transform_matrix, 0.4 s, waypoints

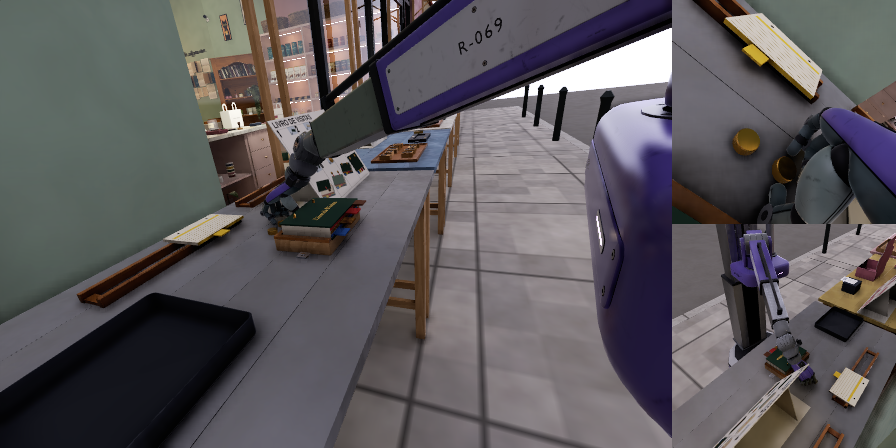R 759 -209 798, 0 0 -100, 97 23 0, 17, tips 17 22 104, 17 74 105, 6 35 83, -8 30 74, -17 31 65. Base. Camera 176 306 1107, 57 -73 -39, -81 -57 -12
matrix: -0.228 0.974 -0.003 0.759 0.974 0.228 0.004 -0.209 0.005 -0.002 -1.000 0.798; gripper: 0.017; thumb: 0.017 0.022 0.104; index: 0.017 0.074 0.105; middle: 0.006 0.035 0.083; ring: -0.008 0.030 0.074; little: -0.017 0.031 0.065
base: 0.000 0.000 0.000

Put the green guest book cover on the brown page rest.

matrix: -0.228 0.974 -0.003 0.759 0.974 0.228 0.004 -0.208 0.004 -0.002 -1.000 0.812; middle: 0.006 0.036 0.087; ring: -0.008 0.031 0.077; little: -0.017 0.031 0.069
